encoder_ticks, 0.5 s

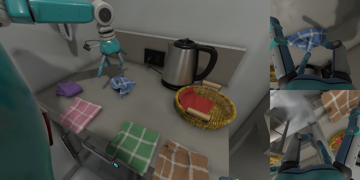R joints 101 22 -126 116 -139 39 -75, 354 -50 238, 26 22 -94, 74 57 34, 18, tips 0 -15 123, 96 0 109, 0 16 123, -96 0 109. L joints 12 65 -19 92 61 -77 -59, 412 527 226, 14 4 -99, -30 95 0, 40, tips 0 27 123, 96 0 109, 0 -26 123, -96 0 108. Torso joints 521. Base. Head 49 38. Camera 133 65 498, 52 59 -61, 75 -66 0
3192,2295,620,3372,472,2491,1197,18,0,-15,123,96,0,109,0,16,123,-96,0,109,2185,2786,1831,3094,2741,1172,1382,40,0,27,123,96,0,109,0,-26,123,-96,0,108,521,0,0,2048,2602,2478

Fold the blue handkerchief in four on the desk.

3192,2295,620,3372,472,2491,1197,18,0,-15,123,96,0,108,0,16,123,-96,0,109,2288,2730,1753,2860,2773,1173,1110,41,0,27,123,96,0,109,0,-26,123,-96,0,109,521,0,0,2048,2602,2478
